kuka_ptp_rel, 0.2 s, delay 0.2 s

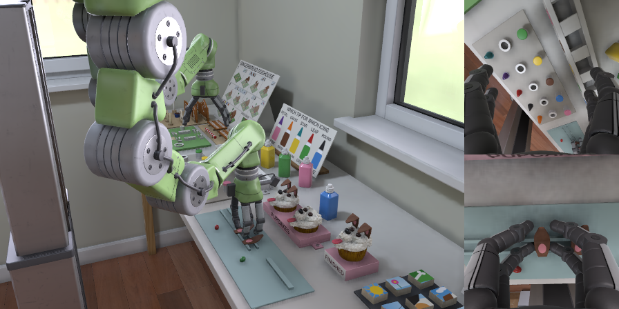R joints -42 -17 51 62 140 118 -87, 364 62 15, 0 0 -100, -1 -100 0, 21, tips 19 -18 147, 18 19 146, -18 20 147, -18 -19 147. L joints 46 2 66 41 126 140 -130, 415 539 167, 0 0 -100, 86 -50 0, 126, tips 18 74 147, 18 -74 147, -18 -74 147, -18 74 147. Torso joints 791. Base. Camera -33 -890 639, 33 87 -37, 93 -36 -2

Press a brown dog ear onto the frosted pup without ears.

R: GRIP(9.7)
R: SET_thumb({thumb_x 0.0, thumb_y 4.2, thumb_z -1.0})
R: SET_index({index_x 0.0, index_y -5.2, index_z -1.0})
R: SET_middle({middle_x 0.0, middle_y -5.4, middle_z -1.8})
R: SET_ring({ring_x 0.0, ring_y 5.5, ring_z -1.8})
